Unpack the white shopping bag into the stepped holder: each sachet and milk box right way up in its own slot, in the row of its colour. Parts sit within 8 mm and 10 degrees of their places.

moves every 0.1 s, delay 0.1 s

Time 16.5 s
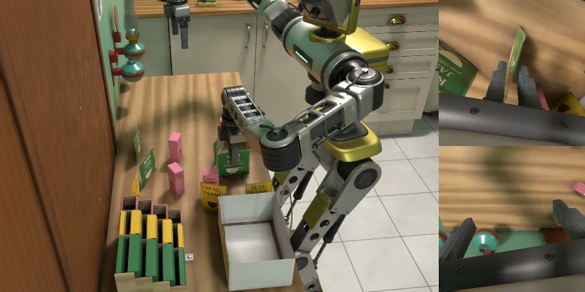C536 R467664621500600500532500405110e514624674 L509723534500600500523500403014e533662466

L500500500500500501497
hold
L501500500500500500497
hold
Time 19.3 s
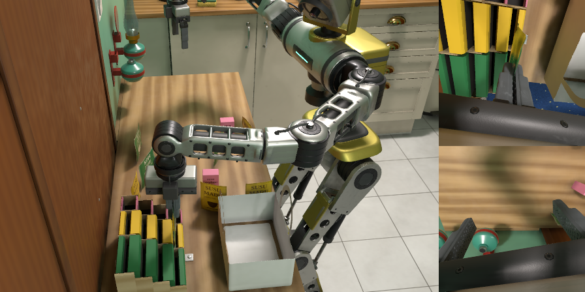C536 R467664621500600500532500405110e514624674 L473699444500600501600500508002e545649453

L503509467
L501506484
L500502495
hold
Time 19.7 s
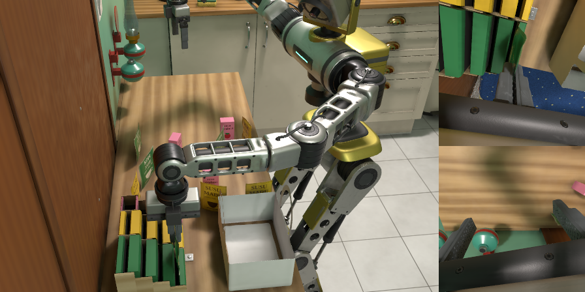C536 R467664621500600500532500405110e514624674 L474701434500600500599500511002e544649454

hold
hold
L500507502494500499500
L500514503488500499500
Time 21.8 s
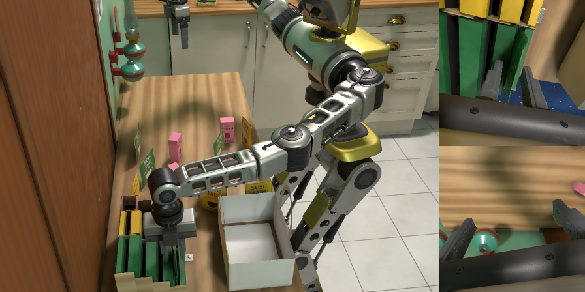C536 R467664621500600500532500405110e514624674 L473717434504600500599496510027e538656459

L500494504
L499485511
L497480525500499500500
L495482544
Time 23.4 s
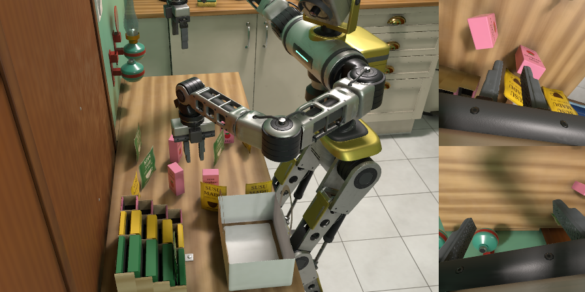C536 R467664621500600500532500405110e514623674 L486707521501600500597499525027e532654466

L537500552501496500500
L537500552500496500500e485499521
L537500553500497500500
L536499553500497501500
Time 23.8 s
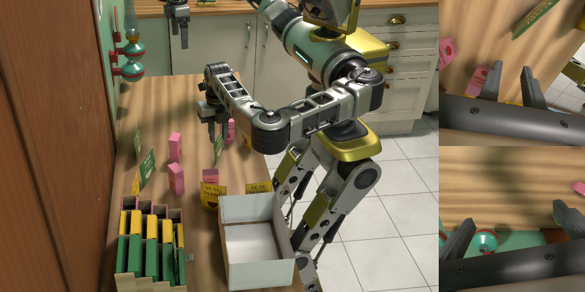C536 R467664621500600500532500405110e514624674 L502707544501600500595499530027e525654476

L536500552500497500500
L536501551500498500500
L531500544501498500500
L523500534
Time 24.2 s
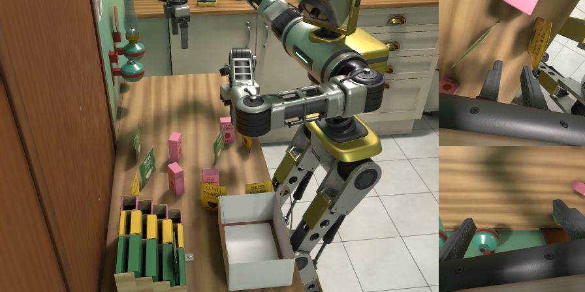C536 R467664621500600500532500405110e514624674 L518707566500600500594500533027e518654494

L515500521
L506500508
L500500501500500500500
hold
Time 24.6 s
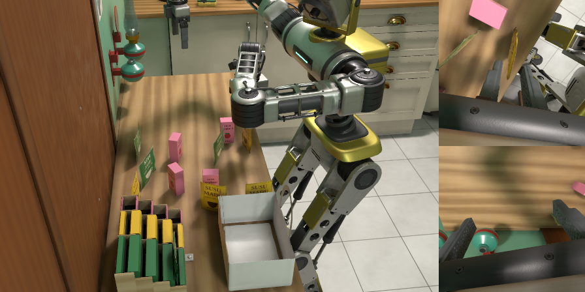C536 R467664621500600500532500405110e514624674 L522707571500600500594500534027e517655499

hold
L500507500500499500497
L501516500500499500496
L501524500
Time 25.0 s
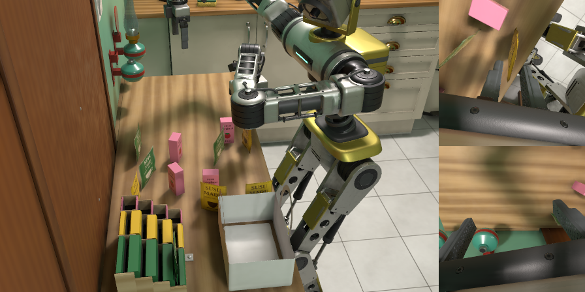C536 R467664621500600500532500405110e514624674 L522710572500600500594500534023e517656499

L501528500500499500497
L500525499
L500519500500500500497
L500510500
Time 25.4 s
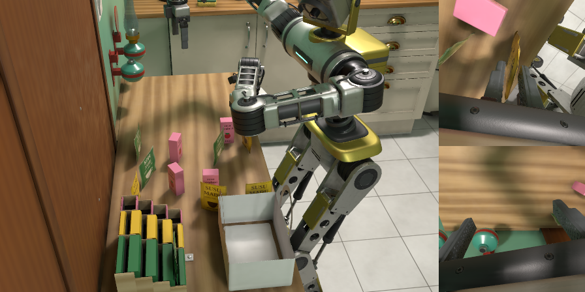C536 R467664621500600500532500405110e514624674 L522721571500600500594500535017e518662500

L500503500500500500497
hold
L500500500500500500497
hold
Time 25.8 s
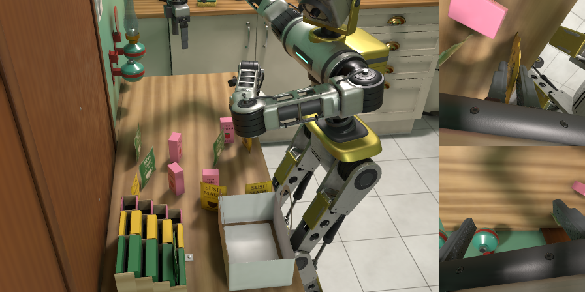C536 R467664621500600500532500405110e514624674 L522722571500600500594500535011e518662500

L500500500500500500497
hold
L500500500500500500497
hold
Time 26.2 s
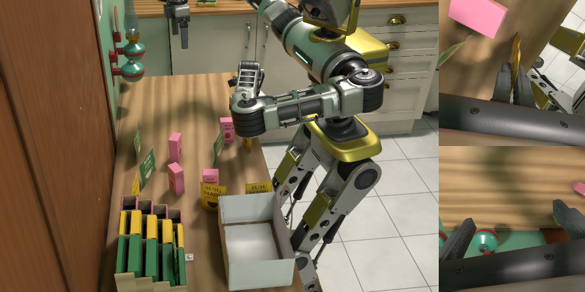C536 R467664621500600500532500405110e514624674 L522722571500600500594500535002e518662500

hold
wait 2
L500486500
L500469500
L500453500500495500500
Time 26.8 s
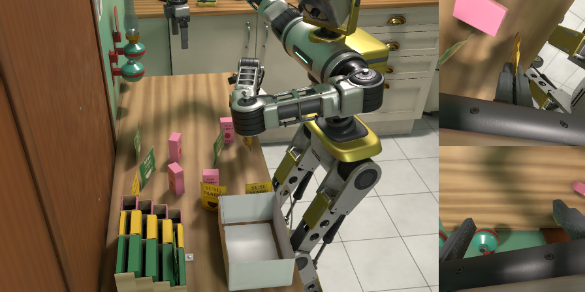C536 R467664621500600500532500405110e514624674 L522715571500600500594500535002e517659499

L499442498500488500500
L497437492500480500500
L493439483500473500500e505456485
L486449469500468499500e510460472
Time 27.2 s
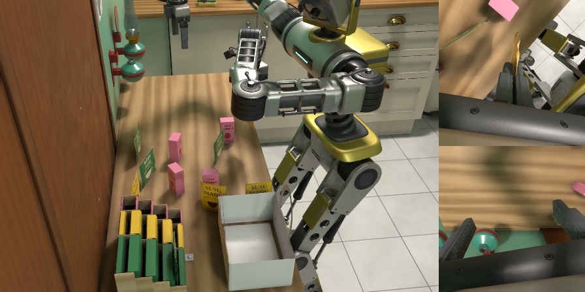C536 R467664621500600500532500405110e514624674 L520688568500600500580500560002e518643496

L480461457500464499500e517466459
L477478449500462500500e522475454
L476492446500462500500e524488455
L476501446500462500500
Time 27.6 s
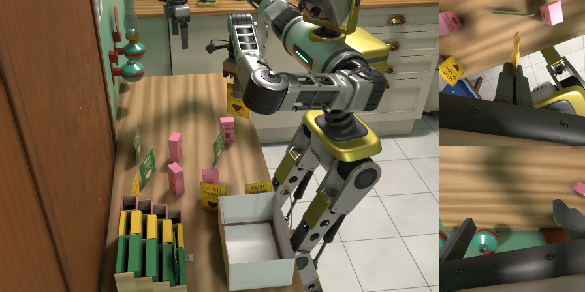C536 R467664621500600500532500405110e514624674 L511677546500600501535499594002e527633476

L476504448499462500500
L477506449499462500500
L477506450500462500500
L477506450500462500500
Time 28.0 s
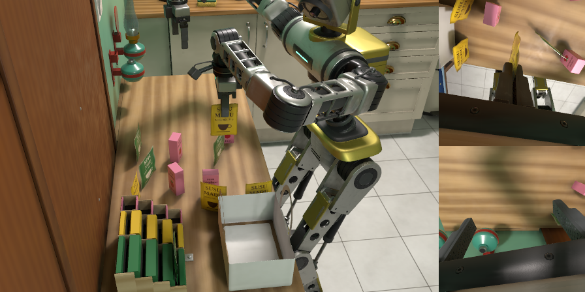C536 R467664621500600500532500405110e514624674 L500680523500600501476499597002e537635462

L477506450499461500500
L477506449499461500500
L477506448499462500500
L476506445500462500500
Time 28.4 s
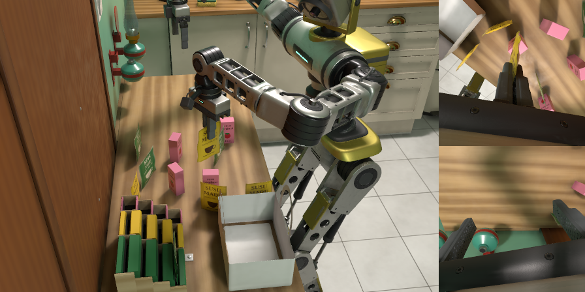C536 R467664621500600500532500405110e514624674 L490682500500600500426500567002e545637454

L474506443500462500500
L473508442499464500500
L473511442499466501500
L475518445499470501500
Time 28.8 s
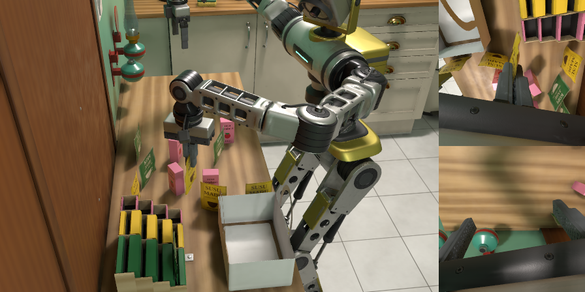C536 R467664621500600500532500405110e514624674 L479686474500600500401500517002e547639452

L478526451500475500500
L485530468500484500500
L492529485499493501500
L496517496499498501500
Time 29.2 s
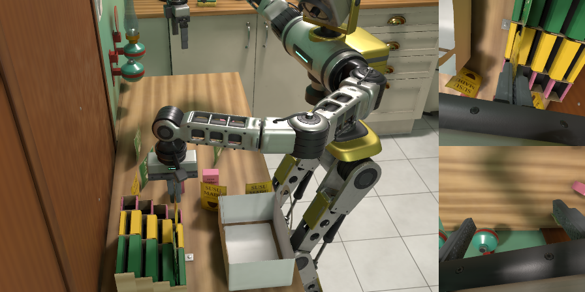C536 R467664621500600500532500405110e514624674 L472698459500600500401500490002e544645454

hold
L499500501
hold
hold
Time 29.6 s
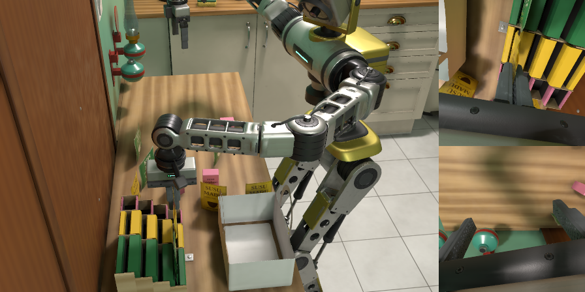C536 R467664621500600500532500405110e514624674 L472700459500600500401500490002e544646454

L499508498508500501500
L499515496515500502500
L499518495511500502500
L498515497
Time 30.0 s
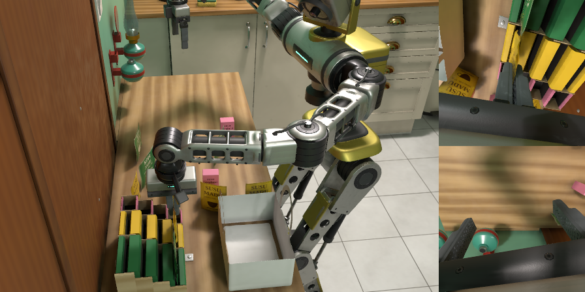C536 R467664621500600500532500405110e514624674 L471705457498599514401499489002e545650453

L499511499499500500500
L500508499496500499500
L499511501494501497500
L498514504492501494500
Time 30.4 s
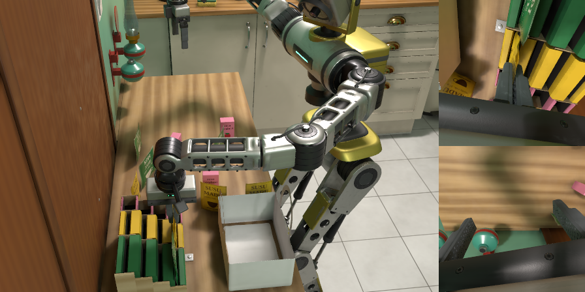C536 R467664621500600500532500405110e514624674 L471710457500600509401501490002e543651454

L498515505492500494500
L498513504494500495500
L499508502497500497500
hold
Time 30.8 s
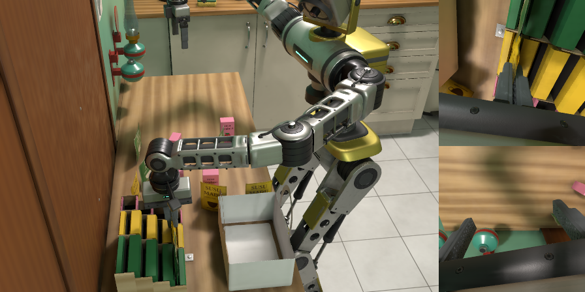C536 R467664621500600500532500405110e514624674 L470715459507600501401507490002e538653459

hold
hold
hold
L500500500500500500525
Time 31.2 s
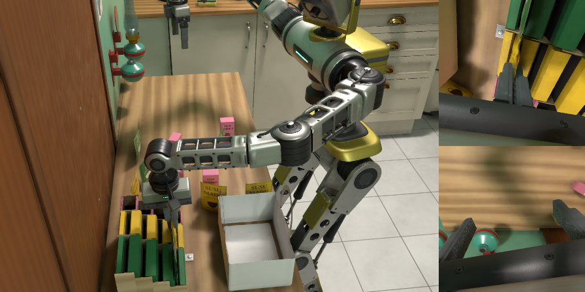C536 R467664621500600500532500405110e514624674 L470715459508600501401508490002e538653459

hold
hold
hold
L500494500
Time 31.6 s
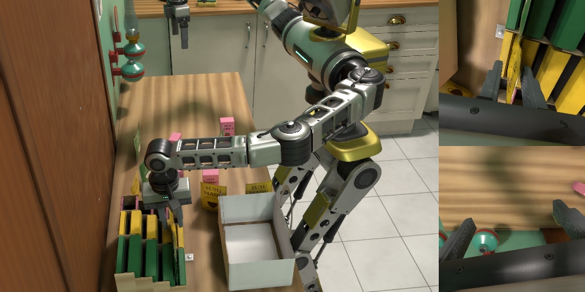C536 R467664621500600500532500405110e514624674 L470715459508600501401508490027e538653459

L500483500
L500469501500504500500
L501455501500512501500
L506447504500519501500e509472494
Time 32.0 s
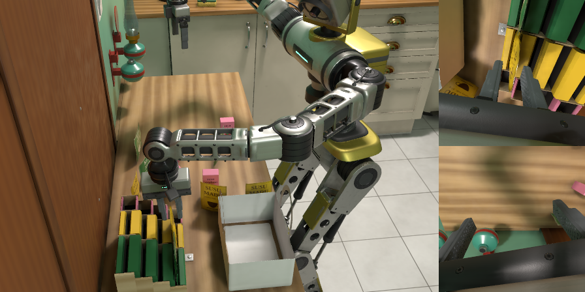C536 R467664621500600500532500405110e514624674 L470702459507600500400507498027e539647458

L515446510500523501500
L526454517500527501500
L537468524501531501500
L545485530501533501500
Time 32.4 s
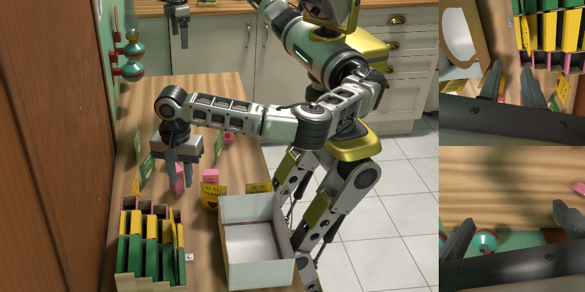C536 R467664621500600500532500405110e514624674 L481682466504600498408505539027e548637451

L549499533501534501500
L550508534502534500500
L550513534502533500500
L549517533502532500500
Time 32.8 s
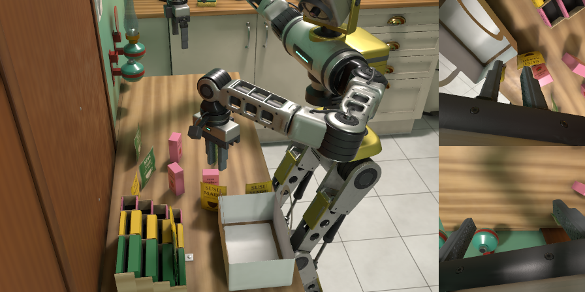C536 R467664621500600500532500405110e514624674 L503684481501600497439503579027e562639444

L548521533502530500500e522506491
L543528531502527500500
L537536526502523499500
L527539519502517499500
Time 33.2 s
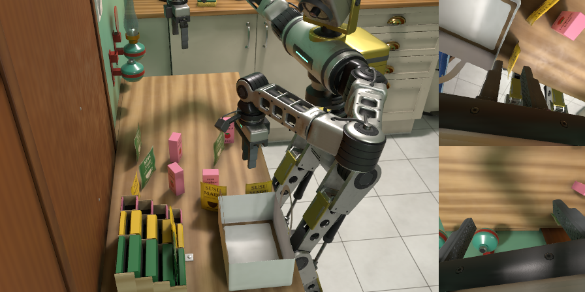C536 R467664621500600500532500405110e514624674 L522696494500600499476501597027e570644441

L514533510501509500500
L506523504500504500500
L502511502
hold
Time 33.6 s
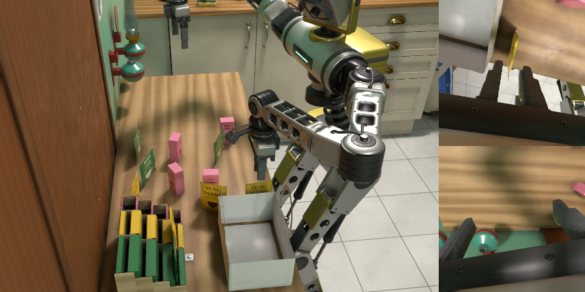C536 R467664621500600500532500405110e514624674 L526707497500600499485501599027e570648440

hold
L500507500501499500497
L500516500
L500524499501499500500
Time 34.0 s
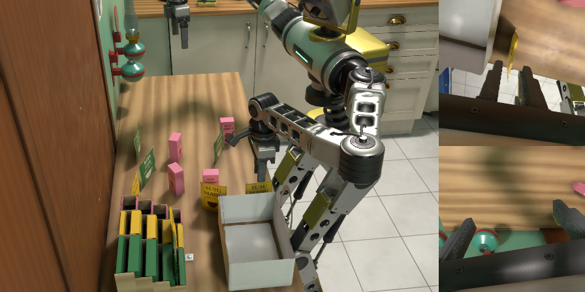C536 R467664621500600500532500405110e514624674 L526710497500600500485500599024e570650440

L501529500500499500497
L501526500
L500519500500500500497
L500509500
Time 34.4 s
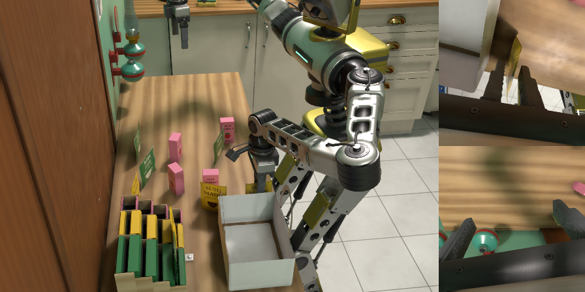C536 R467664621500600500532500405110e514624674 L526721497500600500484500599018e570655440

L500502500500500500497
L500500500
L500500500500500500497
hold
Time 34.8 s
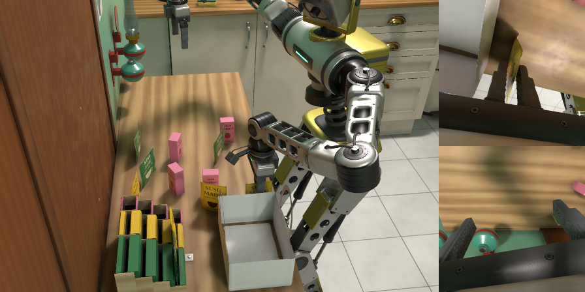C536 R467664621500600500532500405110e514624674 L526722497500600500484500599012e570655440

L500500500500500500497
hold
L500500500500500500497
hold
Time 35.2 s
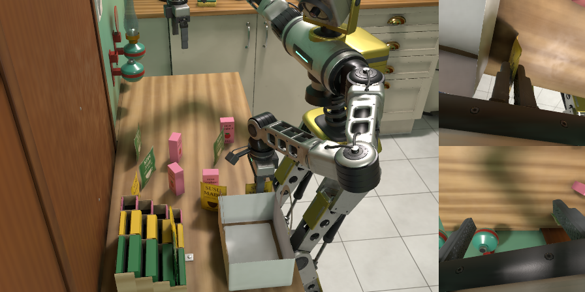C536 R467664621500600500532500405110e514624674 L526722497500600500484500599002e570655440

hold
hold
hold
L500500500500500500496
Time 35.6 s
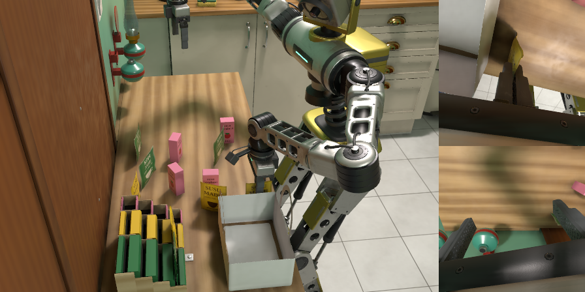C536 R467664621500600500532500405110e514624674 L526722497500600500484500599002e570655440

hold
L500495500
L500482500500500500509e501490499
L496466500500503500500e499482499
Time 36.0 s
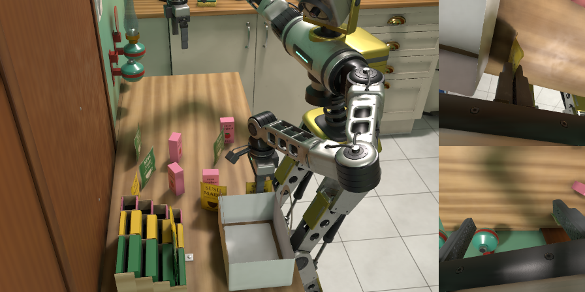C536 R467664621500600500532500405110e514624674 L526718497500600500484500599002e570653440

L489451500500510500500
L479446500500519500500
L468452500500529499500
L459463501500536499500
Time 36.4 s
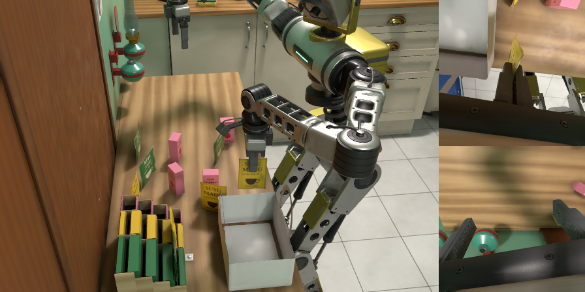C536 R467664621500600500532500405110e514624674 L517696497501600500512500599002e564644442

L455476501500539500500
L454487500500539501500
L453495500500539501500e471497517
L452498500500539501500e470497520
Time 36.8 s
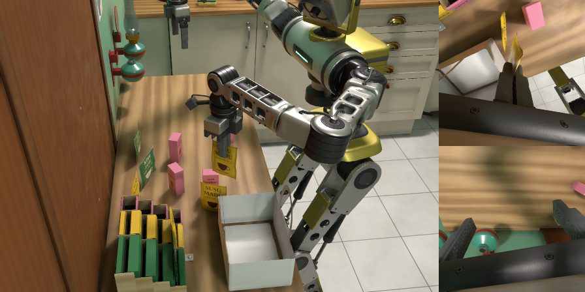C536 R467664621500600500532500405110e514624674 L497689497501600501566499575002e550641449

L450500499500539501500
L448502496500539501500
L443503488500538501500
L445505475500531501500
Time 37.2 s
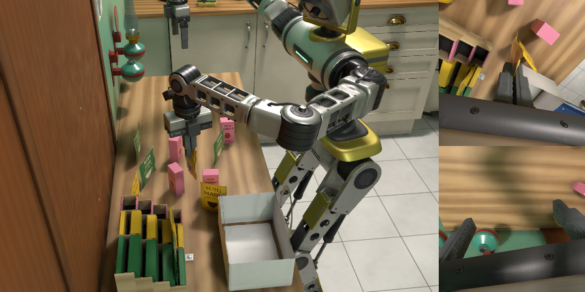C536 R467664621500600500532500405110e514624674 L473689495501600501596498526002e536642461

L458507457499517501500
L474509442499506502500
L490510435
L500510439
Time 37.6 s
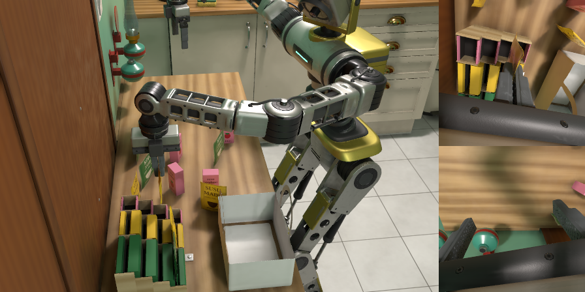C536 R467664621500600500532500405110e514624674 L461692472500600501599500510002e532644465

L504508452499500500500
L504505468
L502502484
hold
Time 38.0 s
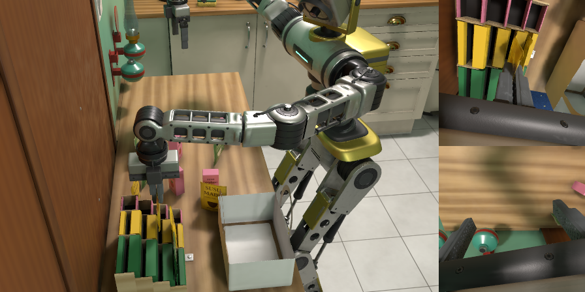C536 R467664621500600500532500405110e514624674 L462694458500600500599500510002e534645463

hold
hold
L499508504491500499500
L498516506485500499500
L498518506489500499500
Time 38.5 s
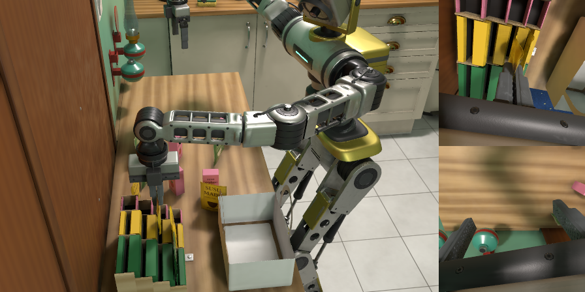C536 R467664621500600500532500405110e514624674 L462697459501600491599500510002e533645464

L498516503
L499512503
L499509503502500500500
L499510499507500498500
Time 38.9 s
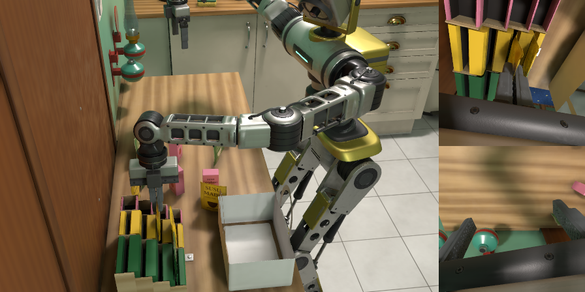C536 R467664621500600500532500405110e514624674 L461703460502599485599500510002e532648465

L499513494511500496500
L499515494510500496500
L499514496506500497500
L499507498503500498500
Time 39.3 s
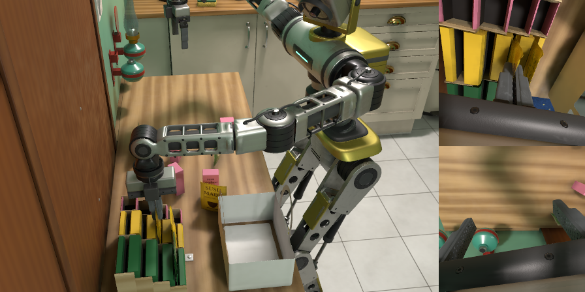C536 R467664621500600500532500405110e514624674 L461709458507600499599493510002e528652471

L500502499
hold
hold
L500500500500500500525
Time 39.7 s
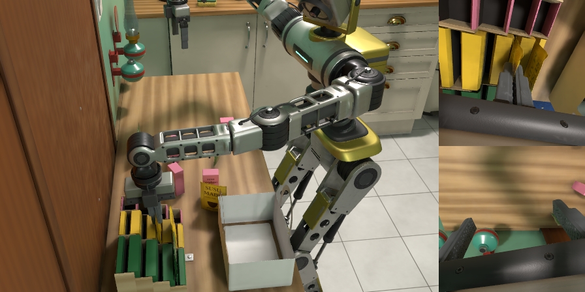C536 R467664621500600500532500405110e514624674 L461710458508600501599492510002e527652473

hold
hold
hold
hold
